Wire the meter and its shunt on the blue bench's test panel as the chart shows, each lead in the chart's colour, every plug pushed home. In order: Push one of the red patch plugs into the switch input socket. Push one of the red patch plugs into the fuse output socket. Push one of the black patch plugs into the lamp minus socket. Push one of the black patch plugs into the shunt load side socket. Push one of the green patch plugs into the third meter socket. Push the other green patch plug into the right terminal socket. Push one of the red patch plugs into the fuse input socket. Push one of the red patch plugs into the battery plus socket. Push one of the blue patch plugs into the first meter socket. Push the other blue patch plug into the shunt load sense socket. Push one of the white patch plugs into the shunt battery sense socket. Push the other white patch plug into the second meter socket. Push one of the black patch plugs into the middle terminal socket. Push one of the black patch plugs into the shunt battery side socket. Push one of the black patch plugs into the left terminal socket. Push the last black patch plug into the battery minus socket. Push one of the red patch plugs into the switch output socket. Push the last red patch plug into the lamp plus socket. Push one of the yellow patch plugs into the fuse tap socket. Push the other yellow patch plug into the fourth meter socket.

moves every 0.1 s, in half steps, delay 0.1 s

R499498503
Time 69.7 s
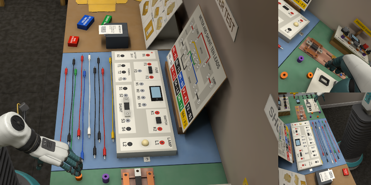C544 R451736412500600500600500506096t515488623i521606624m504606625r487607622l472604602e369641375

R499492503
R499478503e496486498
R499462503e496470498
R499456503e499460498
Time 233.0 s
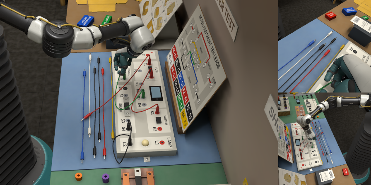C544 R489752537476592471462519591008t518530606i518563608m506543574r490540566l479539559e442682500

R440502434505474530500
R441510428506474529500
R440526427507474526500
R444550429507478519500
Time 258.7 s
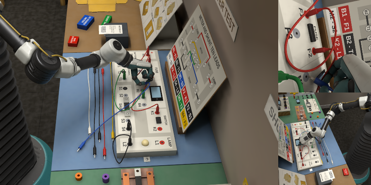C544 R521769539532584456584495554000t518537606i518557608m506545563r490543555l478542551e428706494

hold
hold
hold
hold
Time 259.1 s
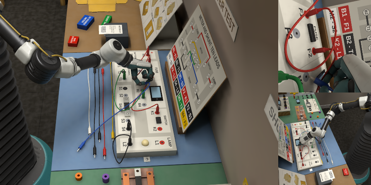C544 R521768539532584456584495554000t518537606i518557608m506545563r490543555l478542551e428706494

R496492505487494498500
R496492509476490499500
R495496510479492501500
R496500505491496501500
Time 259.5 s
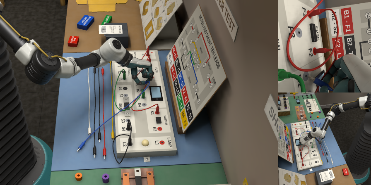C544 R520768540534580451582499557000t518537606i518557608m506545563r490543555l478542551e427709496

R495502503
R496500505499500498500
R494498509498502497500
R492496510500502496500
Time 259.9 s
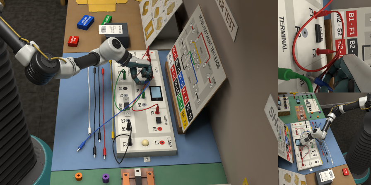C544 R520768540535578449581502558000t518537606i518557608m506545563r490543555l478542551e426711497

R490494514499502494500
R490492514499502494500t501510495
R489494516499502491500t501512493i502489493
R487496517498502489500t502514492i503487492
